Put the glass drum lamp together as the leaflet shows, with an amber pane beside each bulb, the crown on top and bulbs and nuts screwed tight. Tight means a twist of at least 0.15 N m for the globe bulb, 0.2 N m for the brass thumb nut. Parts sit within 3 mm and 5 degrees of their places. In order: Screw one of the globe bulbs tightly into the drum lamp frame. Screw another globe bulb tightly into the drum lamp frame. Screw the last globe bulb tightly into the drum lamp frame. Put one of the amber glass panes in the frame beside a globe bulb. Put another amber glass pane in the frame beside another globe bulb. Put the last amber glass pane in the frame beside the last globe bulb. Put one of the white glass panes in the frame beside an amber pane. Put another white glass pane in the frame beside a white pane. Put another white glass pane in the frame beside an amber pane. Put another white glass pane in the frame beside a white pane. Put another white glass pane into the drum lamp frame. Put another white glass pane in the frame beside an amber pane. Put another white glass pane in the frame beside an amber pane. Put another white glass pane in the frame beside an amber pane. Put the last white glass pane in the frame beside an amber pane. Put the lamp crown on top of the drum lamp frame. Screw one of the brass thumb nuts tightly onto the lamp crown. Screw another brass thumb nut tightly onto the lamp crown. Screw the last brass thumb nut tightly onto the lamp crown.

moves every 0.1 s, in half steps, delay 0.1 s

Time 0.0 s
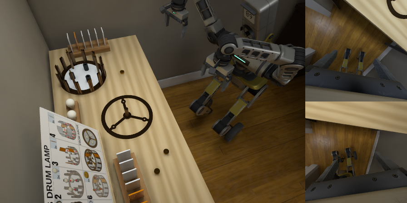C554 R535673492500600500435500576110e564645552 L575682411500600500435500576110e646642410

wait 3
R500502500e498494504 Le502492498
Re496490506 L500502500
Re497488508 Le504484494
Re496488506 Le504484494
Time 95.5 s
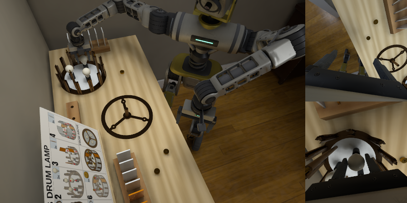C554 R406722481500600500589500545053e463653523 L546682353500600500405500531110e606595376

R500500500500398500500
R500500500500436500500
R500500500500476500460
R500500500500496500460
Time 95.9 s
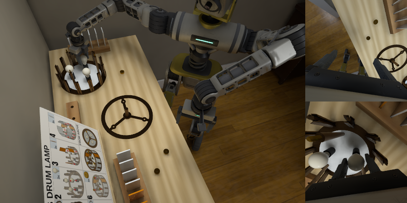C554 R406722481500600500541500591053e463652522 L546682353500600500405500531110e606595376

R500500500500500500460
R500500500500502500490
R500500500500502500490
R500500500500500500490
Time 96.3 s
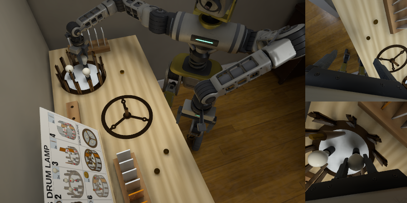C554 R406722481500600500540500592043e463652522 L546682353500600500405500531110e606595376

hold
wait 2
R500500500500546500500e502512500
R500502500500592500500
R500502500500610500500e502510500
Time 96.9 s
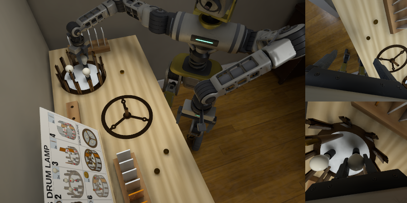C554 R406722481500600500560500580043e463653522 L546682353500600500405500531110e606595376

R500502500500610500500
R500502500500610500500e502508500
R500502500500610500500
R498502500500612500500e502510500
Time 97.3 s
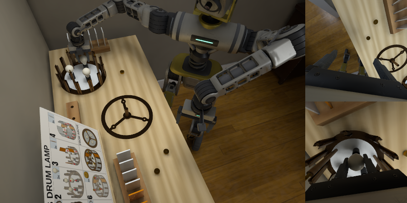C554 R406722481500600500599500511043e463654522 L546682353500600500405500531110e606595376

R498502500500612500500
R498502500500610500500e504514500
R498502500500610500500
R498502500500610500500e504514500
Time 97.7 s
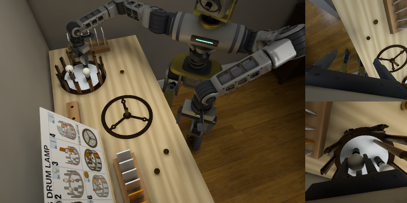C554 R406722481500600500575500434043e464656522 L546682353500600500405500531110e606595376

R498502500500612500500
R498502500500612500500e504514500
R498502500500610500500
R498502500500610500500e504518498
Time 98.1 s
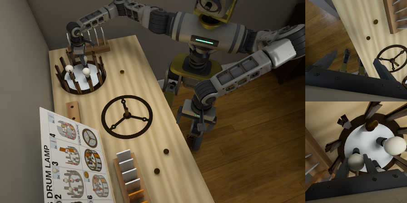C554 R406722481500600500502500400043e464658522 L546682353500600500405500531110e606595376

R498502500500612500500
R498502500500612500500e506520498
R498502500500610500500
R498502500500610500500e506518498
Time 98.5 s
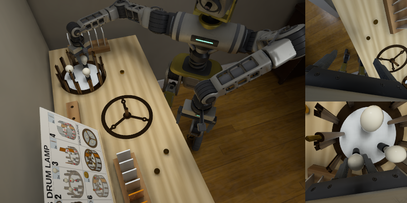C554 R406722481500600500421500438043e465663522 L546682353500600500405500531110e606595376

R498502500500610500500
R498502500500612500500e506522496
R498502500500612500500
R498502500500610500500e506520496
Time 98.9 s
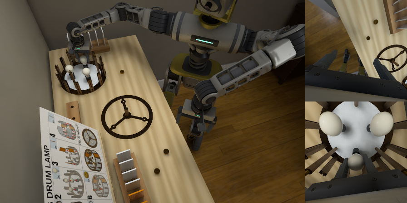C554 R406722481500600500400500506043e466666521 L546682353500600500405500531110e606595376

R498502500500602500500
R498500500500566500500
R498500500500528500510
Re502508498
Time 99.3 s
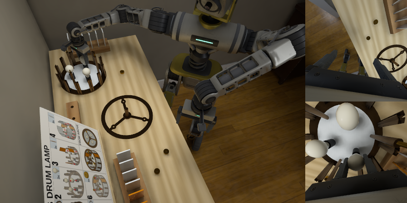C554 R406722481500600500421500561044e466668520 L546682353500600500405500531110e606595376

R500500500500496500500
R502500500500486500500
R500498500500472500500
R500496500500440500500e498488504
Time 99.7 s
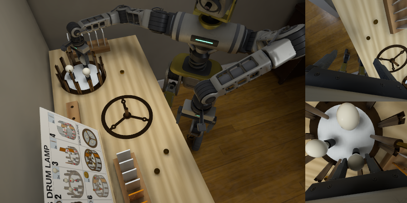C554 R406722481500600500418500557053e466669520 L546682353500600500405500531110e606595376

R500498500500408500500
R500500500500394500500e498482506
R500500500500392500500
R500500500500392500500e498484504
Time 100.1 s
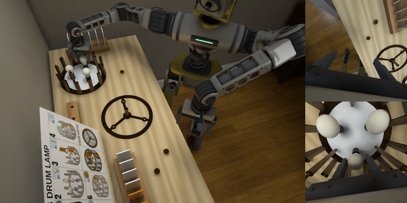C554 R406722481500600500400500493053e466666521 L546682353500600500405500531110e606595376

R500500500500392502500
R500500500500392500500e498486504
R500500500500392500500
R500500500500392500500e498488502
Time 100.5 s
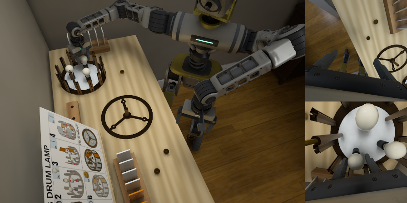C554 R406722481500600500436500423053e465662522 L546682353500600500405500531110e606595376

R500500500500390500500
R500500500500390500500e498488502
R500500500500392500500
R500500500500392500500e500492502
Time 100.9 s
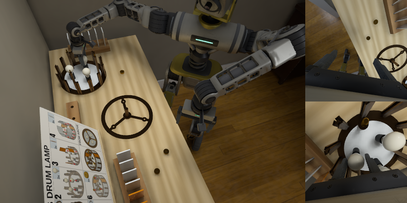C554 R406722481500600500512500401053e464659522 L546682353500600500405500531110e606595376

R500500500500392500500
R500500500500392500500e500492502
R500500500500392500500
R500500500500392500500e500492502
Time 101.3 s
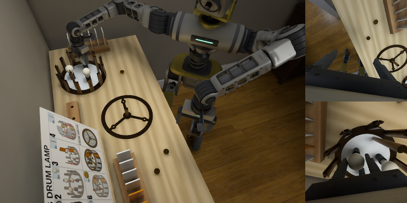C554 R406722481500600500580500440053e464656522 L546682353500600500405500531110e606595376

R500500500500392500500
R500500500498392500500e498492500
R500500500500392500500e498492500
R500500500500392500500e500498500
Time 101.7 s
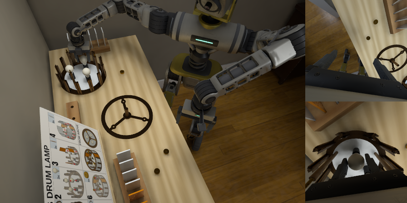C554 R406722481500600500599500517053e463654522 L546682353500600500405500531110e606595376

R500500498500392500500
R500500500500392500500e498492500
R500500500500398500500
R500500500500436500500
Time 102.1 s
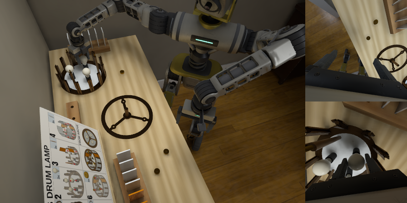C554 R406722481500600500556500583053e463653522 L546682353500600500405500531110e606595376

R500500500500476500460
R500500500500496500460
R500500500500500500460
R498500500500500500490
